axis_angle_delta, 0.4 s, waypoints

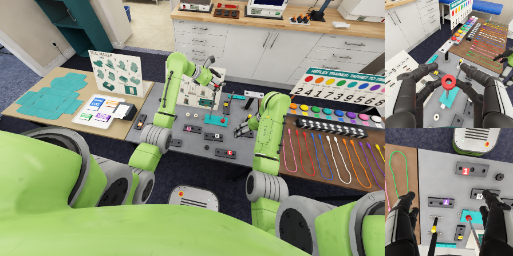R 476 -232 181, 0 0 -100, -14 99 0, 126, tips 18 -74 147, 18 74 147, -18 74 147, -18 -74 147. L 654 -18 347, 39 -72 -58, -88 -48 0, 42, tips 18 29 146, 18 -29 147, -18 -20 146, -18 19 145. Base. Camera 99 12 805, 49 10 -87, 19 -98 0

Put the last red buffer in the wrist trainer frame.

right position: 0.1 0.0 -0.1
left position: 0.0 0.1 -0.9; rotation: -0.46 -0.73 0.51 0.9; gripper: 4.2; thumb: 0.0 0.0 0.0; index: 0.0 0.0 0.0; middle: 0.0 1.5 -0.5; ring: 0.0 -1.4 -0.6
